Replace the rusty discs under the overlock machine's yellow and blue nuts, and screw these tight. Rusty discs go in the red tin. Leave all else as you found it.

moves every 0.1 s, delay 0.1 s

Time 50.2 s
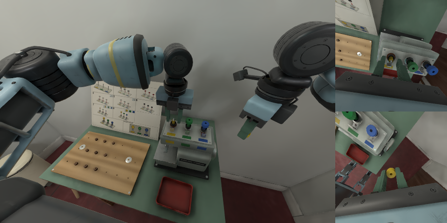C542 R557564301501600500579500561025e619530261 L507575324500600501597500477031e431524311 E513541

L500508500
L500503500
hold
L500500500
hold
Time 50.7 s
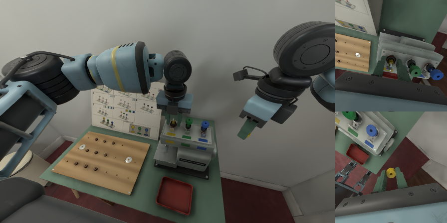C542 R557564301501600500579500561025e619530261 L507578325500600501597500477031e431527312 E513541

hold
L500500500500500500488
hold
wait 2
L501499500499500497500
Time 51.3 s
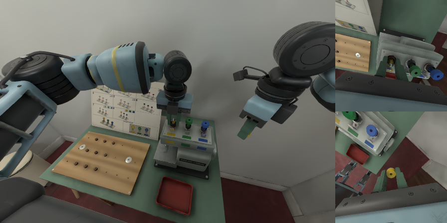C542 R557564301501600500579500561025e619530261 L507578325500600501597500477021e431527312 E513541

L502499499498500491500
L502498499497500489500
L503497499
L503496499
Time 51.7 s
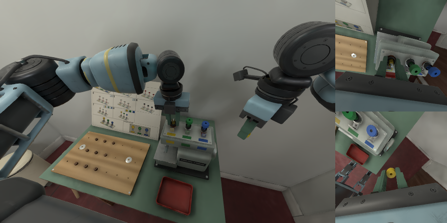C542 R557564301501600500579500561025e619530260 L508578324508600499597492477021e426529312 E513541

L503494499e500494499
L502491500501500502500e504491500
L501487500502500506500e512487499
L500486500502500508500e514484498
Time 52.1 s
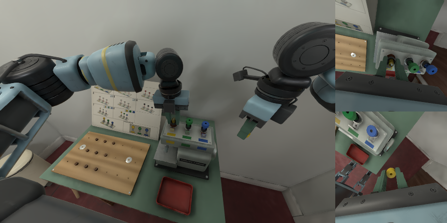C542 R557564301501600500579500561025e619530260 L508576325510600498597490477021e427528312 E513541

Re501498499 L500485500502500506500e511486498
L500489500501500503500
hold
hold
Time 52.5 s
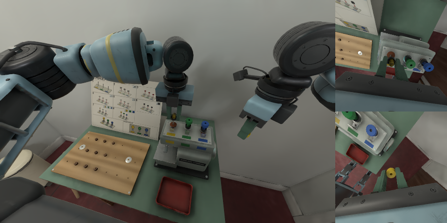C542 R557564301501600500579500561025e619529260 L507570325501600501597500477021e431522311 E513541

L500500500
hold
hold
L496491500
L490484500
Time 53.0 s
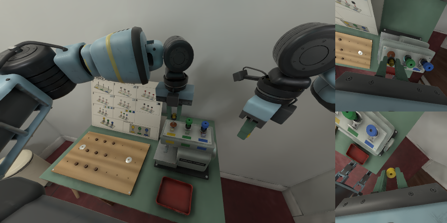C542 R557564301501600500579500561025e619529260 L507570324501600500597500477021e431522311 E513541

L476488498
L462500497
L458513497
L460524497
